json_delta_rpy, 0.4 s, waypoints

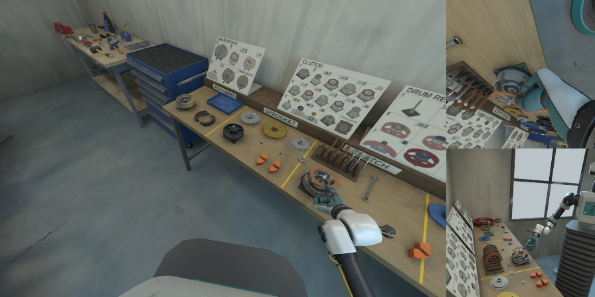R 429 -358 88, 99 -7 -7, -6 9 -99, 0, tips 15 39 124, 16 52 126, 6 45 63, -10 43 56, -22 42 51. Base. Camera 68 7 678, 65 10 -75, 15 -99 0

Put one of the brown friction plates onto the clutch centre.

{"arm": {"position": {"x": -0.8, "y": -0.1, "z": -13.6}, "rotation": {"roll": -0.1, "pitch": 1.2, "yaw": 0.0}, "thumb": {"thumb_x": 2.6, "thumb_y": 12.9, "thumb_z": -4.8}, "index": {"index_x": 2.2, "index_y": -12.4, "index_z": -5.1}, "middle": {"middle_x": 0.0, "middle_y": 0.0, "middle_z": -0.1}, "ring": {"ring_x": -0.1, "ring_y": 0.4, "ring_z": 0.0}, "little": {"little_x": 0.4, "little_y": 0.0, "little_z": -0.1}}, "base": {"forward": 0.1, "left": 0.1, "turn_left": 0.0}}
